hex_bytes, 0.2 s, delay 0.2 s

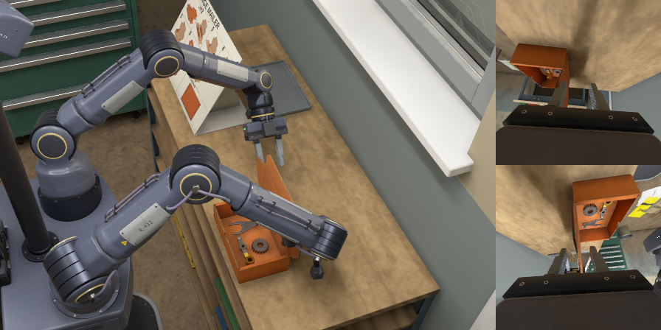R 142 1217 885, -24 71 66, -95 -3 -31, 44. L 101 1263 1126, 20 71 -68, 95 3 31, 44. Base. Camera 2210, 2 75 66, 100 -3 0

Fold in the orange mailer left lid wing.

7FD8017FC800800800F7180080080080080080099B800800800
